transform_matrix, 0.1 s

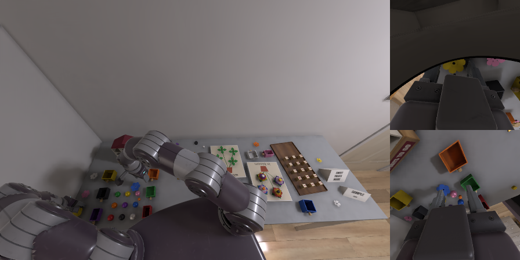R 387 171 110, -1 0 -100, -62 -78 1, 53. L 344 541 13, 0 0 -100, 80 -59 0, 63. Base. Head -17 50. Camera 16 -19 872, 62 -19 -76, -30 -96 0
right matrix: 0.781 -0.625 -0.006 0.387 -0.625 -0.781 -0.002 0.171 -0.003 0.005 -1.000 0.110; gripper: 0.053
left matrix: 0.593 0.805 0.005 0.344 0.805 -0.593 0.003 0.541 0.005 0.002 -1.000 0.013; gripper: 0.063
base: 0.000 0.000 0.000
head: -0.300 0.869

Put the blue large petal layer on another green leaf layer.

right matrix: 0.781 -0.625 -0.005 0.387 -0.625 -0.781 -0.002 0.171 -0.003 0.005 -1.000 0.110
left matrix: 0.600 0.800 0.004 0.344 0.800 -0.600 0.001 0.542 0.003 0.002 -1.000 0.014; gripper: 0.045
head: -0.298 0.869
